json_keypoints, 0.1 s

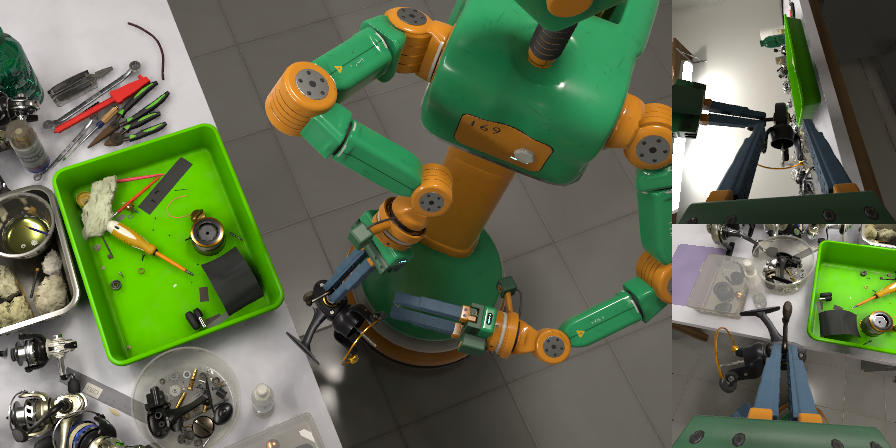R 392 -139 156, 49 -32 -81, -61 -79 -6, 7. L 360 -43 107, 14 -99 -3, 5 4 -100, 48. Camera 765 -56 1261, -39 -10 -92, -39 92 6
{"right": {"points": [332.8, -99.6, 253.2, 400.1, -127.9, 156.9, 383.5, -149.3, 155.4]}, "left": {"points": [343.0, 76.2, 111.2, 361.6, -41.1, 73.1, 358.2, -44.0, 140.9]}}

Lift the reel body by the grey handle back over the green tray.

{"right": {"points": [340.9, -137.4, 263.6, 405.5, -166.5, 166.2, 393.7, -182.9, 165.4]}, "left": {"points": [331.9, 114.0, 112.2, 349.3, -3.4, 73.0, 345.8, -6.3, 142.9]}}
